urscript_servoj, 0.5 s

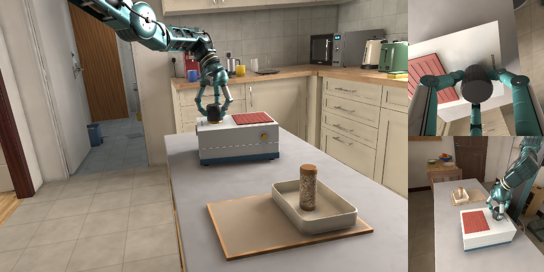R joints -12 53 33 -36 -90 -82, 628 57 964, 0 7 -100, -10 99 7, 48, tips 0 -33 152, 29 17 151, -28 16 151. Torso joints 794. Base. Camera -52 -644 1178, 63 72 -29, 73 -68 -8
servoj([-0.2017, 0.9277, 0.5737, -0.6261, -1.5703, -1.4386])
rq_move(171)
set_thumb([0.000, -0.033, 0.152])
set_index([0.029, 0.017, 0.151])
set_middle([-0.028, 0.016, 0.151])
set_torso([0.794])
set_base([0.000, 0.000, 0.0000])

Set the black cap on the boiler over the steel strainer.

servoj([-0.1965, 0.9378, 0.5472, -0.6157, -1.5628, -1.4234])
rq_move(163)
set_thumb([0.000, -0.036, 0.152])
set_index([0.031, 0.018, 0.152])
set_middle([-0.029, 0.017, 0.152])
